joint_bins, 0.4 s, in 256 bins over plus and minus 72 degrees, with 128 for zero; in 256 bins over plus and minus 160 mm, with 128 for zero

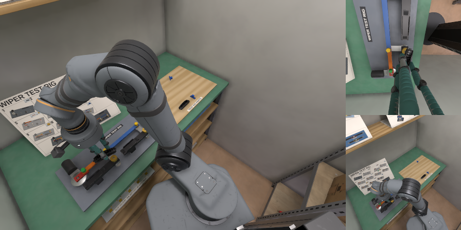R joints -25 -35 9 118 -18 63 61, 348 313 154, 1 -1 -100, -28 -96 1, 32. Torso joints 745. Camera 10 143 732, 57 -21 -79, -35 -94 0

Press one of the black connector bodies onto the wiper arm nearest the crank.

117 123 140 118 129 126 119 0 128
